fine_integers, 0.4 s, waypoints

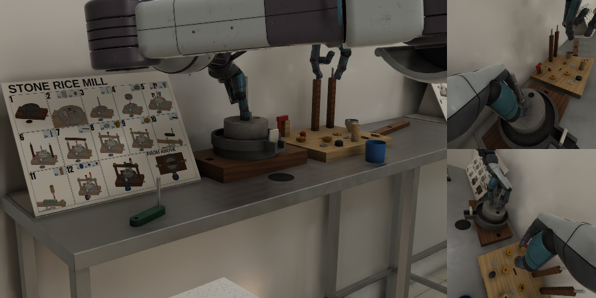R 689 -272 242, 0 0 -100, 76 65 0, 16, tips 21 33 153, 23 84 155, 9 55 93. L 740 3 153, -13 -31 -94, -83 55 -7, 11, tips 22 -37 153, 23 -82 155, 9 -56 79. Base. Camera -373 957 419, 76 -60 -25, -62 -78 0
68933,-27179,24234,13206,28490,74,1610,2090,3259,15330,2294,8365,15468,893,5453,9293,74020,311,15260,13417,-25286,3100,1147,2217,-3689,15283,2298,-8160,15458,887,-5594,7865,0,0,0

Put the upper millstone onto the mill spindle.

68844,-27178,24301,13203,28482,78,1573,2103,3252,15333,2298,8414,15466,890,5450,9222,73801,359,15621,13269,-25261,3133,0,2828,-7293,13782,2968,-4537,13992,889,-5604,7869,-5,-11,3
